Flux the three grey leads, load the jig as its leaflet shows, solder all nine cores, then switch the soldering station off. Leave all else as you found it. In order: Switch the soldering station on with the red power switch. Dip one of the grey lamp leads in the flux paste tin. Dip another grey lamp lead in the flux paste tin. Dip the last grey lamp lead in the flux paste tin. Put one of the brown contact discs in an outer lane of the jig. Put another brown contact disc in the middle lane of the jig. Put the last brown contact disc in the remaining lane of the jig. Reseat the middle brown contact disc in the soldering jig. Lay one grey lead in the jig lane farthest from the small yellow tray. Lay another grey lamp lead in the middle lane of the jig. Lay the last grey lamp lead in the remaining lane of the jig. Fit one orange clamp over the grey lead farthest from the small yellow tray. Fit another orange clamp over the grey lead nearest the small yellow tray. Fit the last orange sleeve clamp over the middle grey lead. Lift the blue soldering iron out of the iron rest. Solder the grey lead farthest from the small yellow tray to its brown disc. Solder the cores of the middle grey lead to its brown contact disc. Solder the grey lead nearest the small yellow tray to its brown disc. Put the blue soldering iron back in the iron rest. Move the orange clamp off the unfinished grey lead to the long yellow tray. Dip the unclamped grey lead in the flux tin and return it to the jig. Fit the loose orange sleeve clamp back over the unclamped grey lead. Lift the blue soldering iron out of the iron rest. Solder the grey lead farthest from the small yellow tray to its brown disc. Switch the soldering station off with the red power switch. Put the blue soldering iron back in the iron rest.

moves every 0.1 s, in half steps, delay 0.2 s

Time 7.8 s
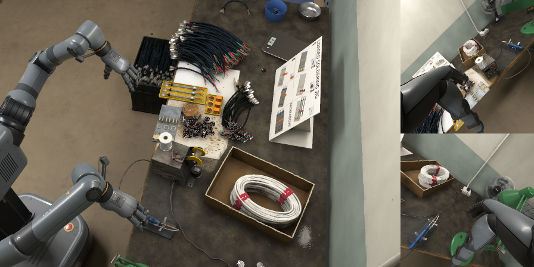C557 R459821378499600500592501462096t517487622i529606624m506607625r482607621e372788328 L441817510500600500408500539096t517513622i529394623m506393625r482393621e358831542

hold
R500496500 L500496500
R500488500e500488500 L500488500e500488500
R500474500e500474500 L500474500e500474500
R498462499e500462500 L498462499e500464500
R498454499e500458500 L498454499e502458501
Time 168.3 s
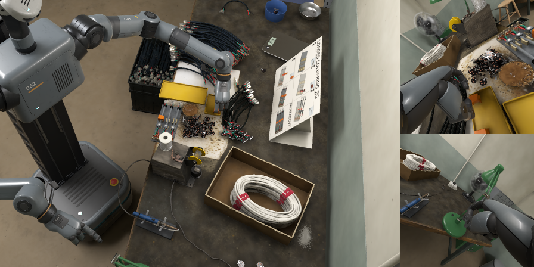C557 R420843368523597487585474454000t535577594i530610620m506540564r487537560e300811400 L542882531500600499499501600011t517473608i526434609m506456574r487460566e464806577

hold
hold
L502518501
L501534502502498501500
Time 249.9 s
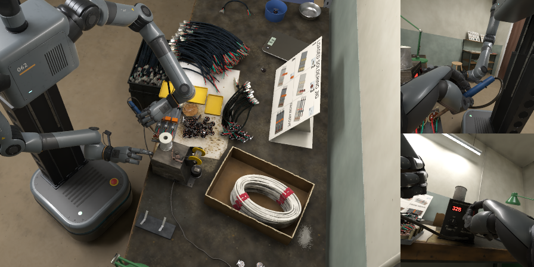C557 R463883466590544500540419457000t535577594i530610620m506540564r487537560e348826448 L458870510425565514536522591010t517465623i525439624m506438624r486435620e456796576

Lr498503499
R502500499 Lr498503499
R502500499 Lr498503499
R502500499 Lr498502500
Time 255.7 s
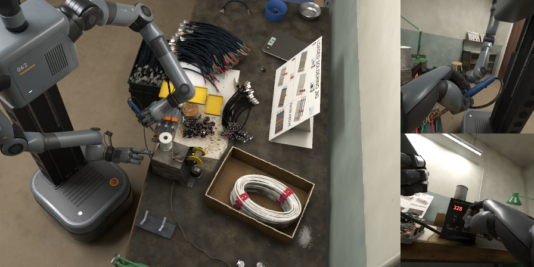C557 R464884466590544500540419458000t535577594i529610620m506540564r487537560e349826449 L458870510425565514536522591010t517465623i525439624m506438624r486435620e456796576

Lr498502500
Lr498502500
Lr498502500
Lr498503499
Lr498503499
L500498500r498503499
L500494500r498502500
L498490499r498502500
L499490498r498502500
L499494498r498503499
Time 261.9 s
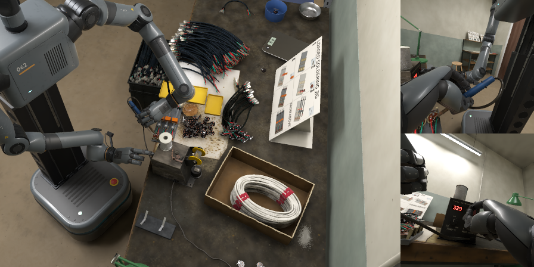C557 R465884466590543500539418458000t535577594i529608621m506540564r487537560e351826449 L457870510425565514536522590010t516465623i525439624m506438624r486435620e456796576

Lr498502500
Ri500499500 Lr498502500
Lr498503500
Lr498503499
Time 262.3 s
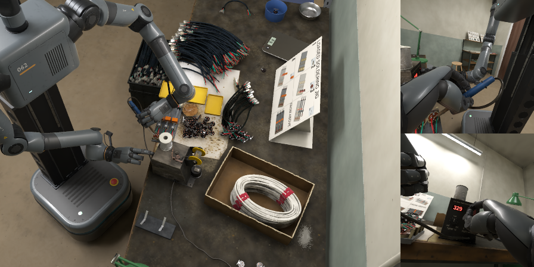C557 R464884466590544500540419458000t535577594i530611620m506540564r487537560e350826449 L457870510425565514536523590010t516465623i525439624m506438624r486435620e456796576

Lr498503499
Lr498503499
Lr498503499
Lr498503499
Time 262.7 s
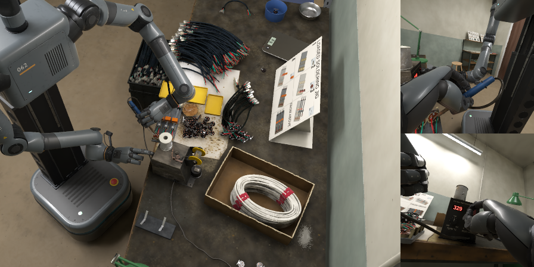C557 R464884466590544500540419458000t535577594i530610620m506540564r487537560e349826449 L457870510425565514536523590010t516465623i525439624m506438624r486435620e456796576

Lr498503499
Lr498503499
Lr498502500
Lr498502500
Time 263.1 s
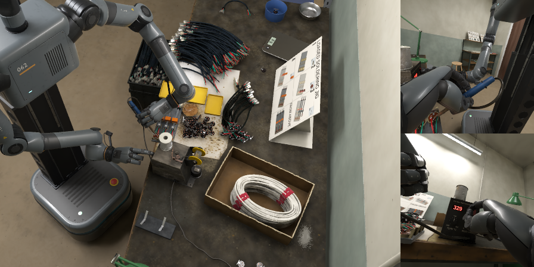C557 R464884466590544500540419458000t535577594i530610620m506540564r487537560e349826449 L457870510425565514536522590010t516465623i525439624m506438624r486435620e456796576

Lr498502500
Lr498503499
Lr498503499
Lr498503499
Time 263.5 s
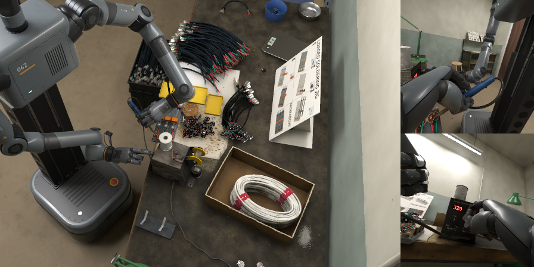C557 R464884466590544500540419458000t535577594i530610620m506540564r487537560e349826449 L457870510425565514536522590010t516465623i525439624m506438624r486435620e456796576

L500496500r498503499
L500494500r498503499
L499490498r498502500
L495488494t506470485r498502500
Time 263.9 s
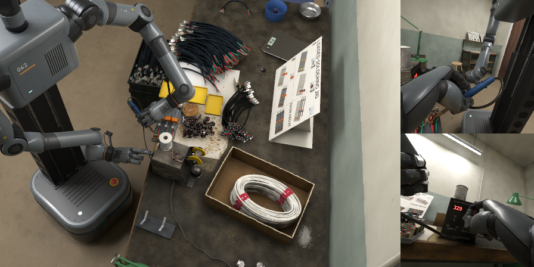C557 R464884466590544500540419458000t535577594i530610620m506540564r487537560e349826449 L457870510425565514536522590010t516465623i525439624m506438624r486435620e456796576

L495490494r498502500
L497494497r498503499
Lt506470486r498503499
Lr498503499
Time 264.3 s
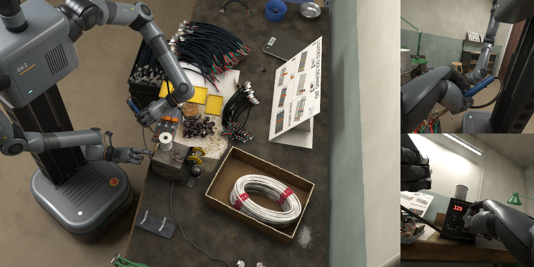C557 R464884466590544500540419458000t535577594i530610620m506540564r487537560e349826449 L457868509425565514536522591010t517465622i525439624m506438624r486435620e456795577

Lr498502499
Lr498502500
Lr498502500
Lr498502500
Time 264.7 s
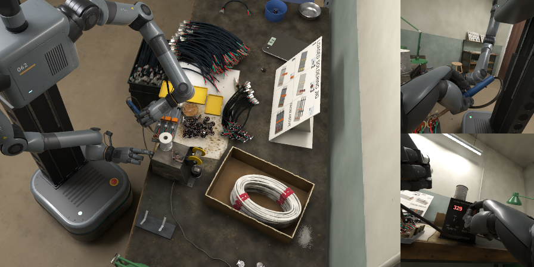C557 R464884466590544500540419458000t535577594i530610620m506540564r487537560e349826449 L457867509425565514536522591010t517465622i525439624m506438624r486436620e456795577

Lr498503499
Lr498503499
Lr498503499
Lt505470486r498502500
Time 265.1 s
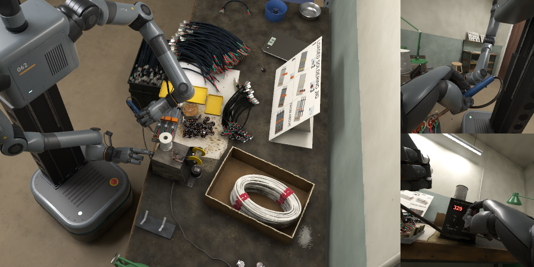C557 R464884466590544500540419458000t535577594i530610620m506540564r487537560e349826449 L457867509425565514536522591010t517465622i525439624m506438624r486436620e456795577

Lr498502500
L502502501r498502499
L504504501r498503499
L506504502r498503499
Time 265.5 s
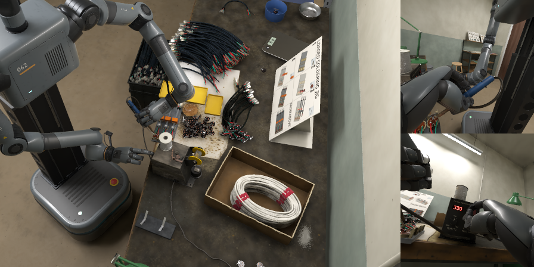C557 R464884466590544500540419458000t535577594i530610620m506540564r487537560e349826449 L457867509425565514536522591010t517465622i525439624m506438624r486436620e456795577

L506504502r498502500
L504506501r498502500
L500506500r498503499
L500506500r498503499
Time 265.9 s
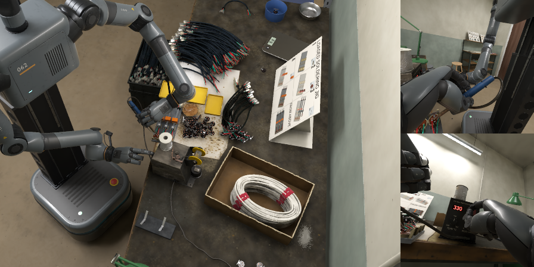C557 R464884466590544500540419458000t535577594i530610620m506540564r487537560e349826449 L458869509425565514536522591010t517465622i525439624m506438624r486436620e456796576

Lr498503499
Lr498502499
L500500500r498502499
Lr498502500
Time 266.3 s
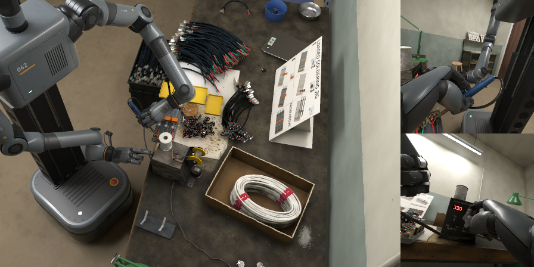C557 R464884466590544500540419458000t535577594i530610620m506540564r487537560e349826449 L458870509425565514536522591010t517465622i525439624m506438624r486436620e456796575

Lr498502500
Lr498502500
Lr498503499
Lr498503499
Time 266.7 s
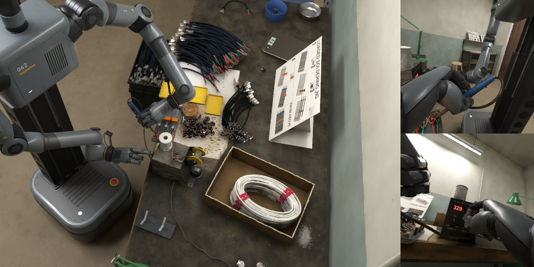C557 R464884466590544500540419458000t535577594i530610620m506540564r487537560e349826449 L458870509425565514536522591010t517465622i525439624m506438624r486436620e456796575

Lr498503499
Lr498502500
Lr498502500
Lr498502499
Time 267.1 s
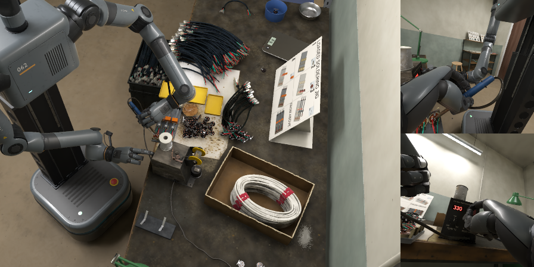C557 R464884466590544500540419458000t535577594i530610620m506540564r487537560e349826449 L458870509425565514536522591010t517465622i525439624m506438624r486436620e456796575

L501500498r498503499
Lr498503499
L502498499r498502500
Lr498502500
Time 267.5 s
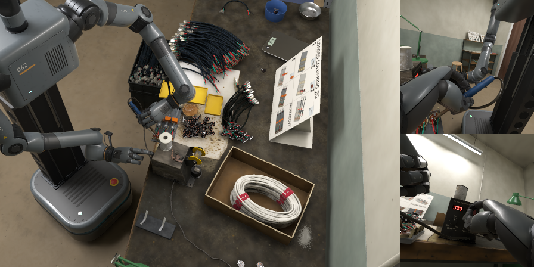C557 R464884466590544500540419458000t535577594i530610620m506540564r487537560e349826449 L458870509425565514536522591010t517465622i525439624m506438624r486436620e456796575

Lr498502500
L502500501r498503499
Lr498503499
Lr498503499
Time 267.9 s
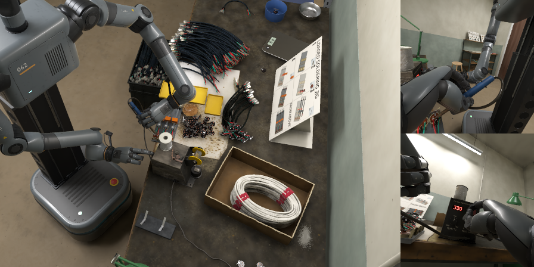C557 R464884466590544500540419458000t535577594i530610620m506540564r487537560e349826449 L458870509425565514536522591010t517465622i525439624m506438624r486436620e456796575

Lr498503499
Lr498502499
Lr498502499
Lr498502500
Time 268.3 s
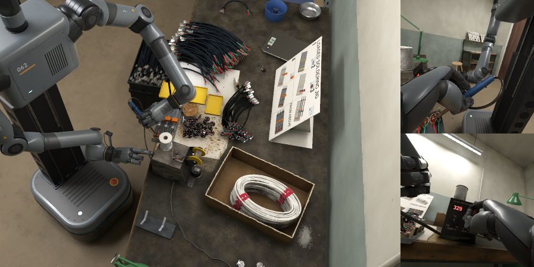C557 R464884466590544500540419458000t535577594i530610620m506540564r487537560e349826449 L458870509425565514536522591010t517465622i525439624m506438624r486436620e456796575

Lr498502500
Lr498502500
Lr498503499
Lr498503499
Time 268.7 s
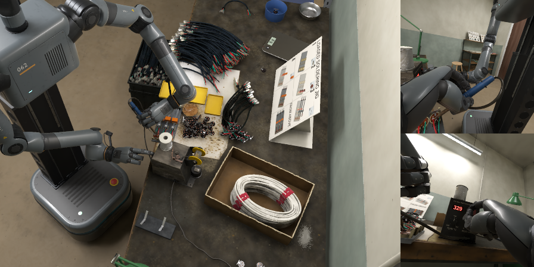C557 R464884466590544500540419458000t535577594i530610620m506540564r487537560e349826449 L458870509425565514536522591010t517465622i525439624m506438624r486436620e456796575

Lr498503499
Lr498502500
Li499520491r498502500
Lr498502499
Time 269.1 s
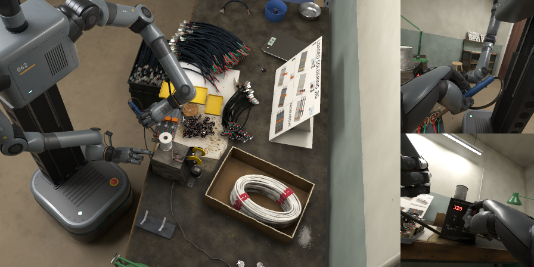C557 R464884466590544500540419458000t535577594i530610620m506540564r487537560e349826449 L458870509425565514536522591010t517465622i525439624m506438624r486436620e456796575

Lr498503499
L502500499r498503499
Lr498502500
Lm500512494r498502500
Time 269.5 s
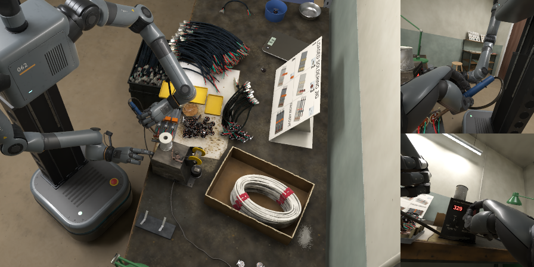C557 R464884466590544500540419458000t535577594i530610620m506540564r487537560e349826449 L458870509425565514536522591010t517465622i525439624m506438624r486436620e456796575

Lr498502500
Lr498503499
Lt504470486r498503499
Lr498503499
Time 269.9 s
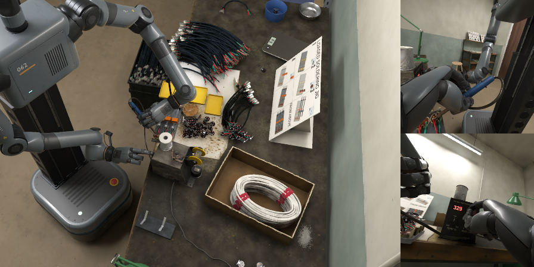C557 R464884466590544500540419458000t535577594i530610620m506540564r487537560e349826449 L459870508425565514536522591010t517465622i525439624m506438624r486436620e456797574

Lr498502499
Lr498502499
Lr498502500
Lr498502500
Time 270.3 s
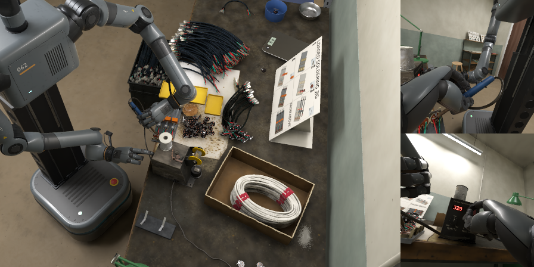C557 R464884466590544500540419458000t535577594i530610620m506540564r487537560e349826449 L459870508425565514536522591010t516465622i525439624m506438624r486436620e456797574

Lr498502500
L502498501r498503499
Lt505470486r498503499
L504500501r498503499
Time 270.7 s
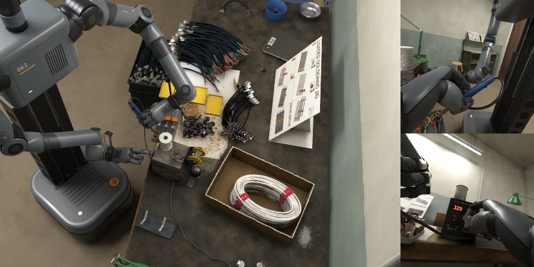C557 R464884466590544500540419458000t535577594i530610620m506540564r487537560e349826449 L459870508425565514536522591010t516465622i525439624m506438624r486435620e456797574

Lr498503499
L502500501r498503499
Lr498503499
Lr498502500
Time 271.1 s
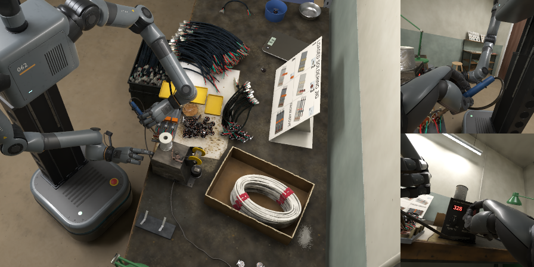C557 R464884466590544500540419458000t535577594i530610620m506540564r487537560e349826449 L459870509425565514536522591010t516465622i525439624m506438624r486435620e456797574

L496498501r498502500
L494498500r498503499
L492498500r498503499
L494494498r498503499
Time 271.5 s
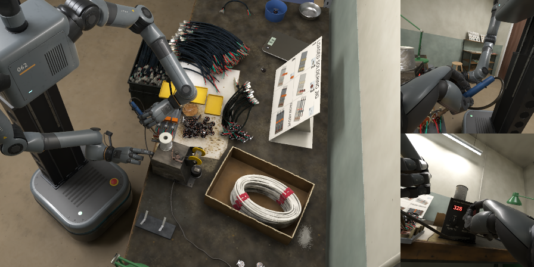C557 R464884466590544500540419458000t535577594i530610620m506540564r487537560e349826449 L459870509425565514536522591010t516465622i525439624m506438624r486435620e456796574

L494490498r498502499
L497490497r498502499
L497492497r498502500
L497494497r498502500
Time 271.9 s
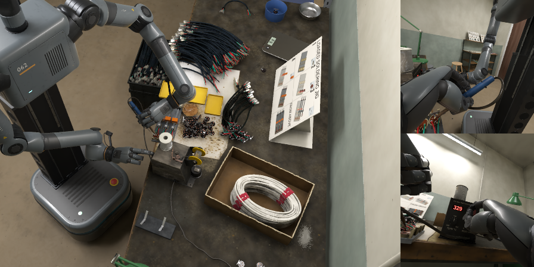C557 R464884466590544500540419458000t535577594i530610620m506540564r487537560e349826449 L458868508425565514536522591010t516465622i525439624m506438624r486435620e456796576

Lr498502500
Lr498503499
Lr498503499
Lt506470486r498503499
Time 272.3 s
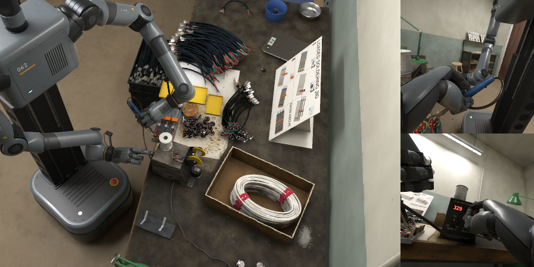C557 R464884466590544500540419458000t535577594i530610620m506540564r487537560e349826449 L457867508425565514536522591010t516465622i525439624m506438624r486435620e456795576

L500500500r498502500
Lr498502500
Lr498502500
Lr498503499
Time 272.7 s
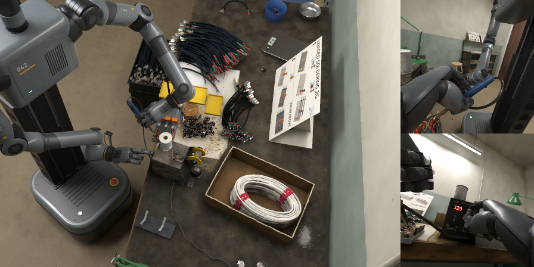C557 R464884466590544500540419458000t535577594i530610620m506540564r487537560e349826449 L457867508425565514536522591010t517465622i525439624m506438624r486436620e456795576

Lr498503499
Lr498503499
Lr498502500
Lr498502500
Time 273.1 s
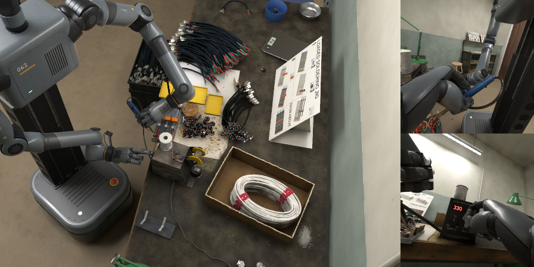C557 R464884466590544500540419458000t535577594i530610620m506540564r487537560e349826449 L457868508425565514536522591010t517465622i525439624m506438624r486436620e456795576

L504500501r498502499
L511500504r498503499
L515502505r498503499
L514506502r498502500
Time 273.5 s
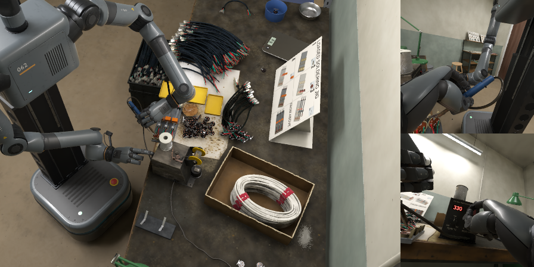C557 R464884466590544500540419458000t535577594i530610620m506540564r487537560e349826449 L458868508425565514536522591010t517465622i525439624m506438624r486436620e456796575

L508508502r498502500
L504506501r498502499
L502504501r498503499
L500504500r498503499
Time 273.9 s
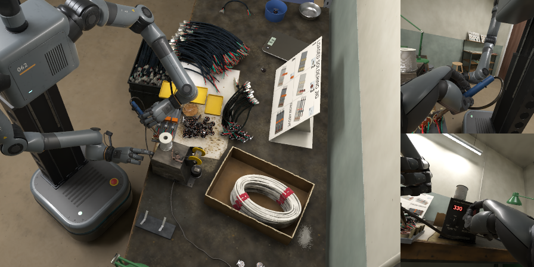C557 R464884466590544500540419458000t535577594i530610620m506540564r487537560e349826449 L460869508425565514536522591010t517465622i525439624m506438624r486436620e457797574

Lr498502500
L498502501r498502500
Lr498502500
L498500501r498503499
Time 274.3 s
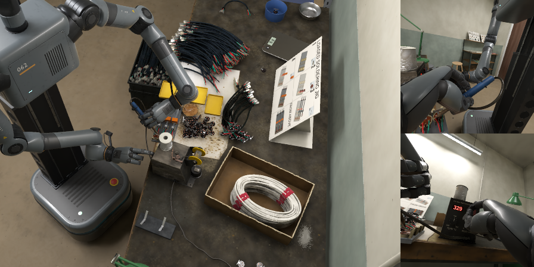C557 R464884466590544500540419458000t535577594i530610620m506540564r487537560e349826449 L460870508425565514536522591010t517465622i525439624m506438624r486436620e457797574

L498498501r498503499
L498500501r498503499
L498500501r498502500
Lr498502500
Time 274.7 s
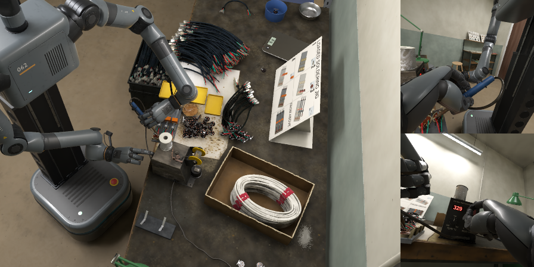C557 R464884466590544500540419458000t535577594i530610620m506540564r487537560e349826449 L460870509425565514536522590010t517465622i525439624m506438624r486436620e456797574

Lt505470486r498502500
Lr498503499
Lr498503499
Lr498503499
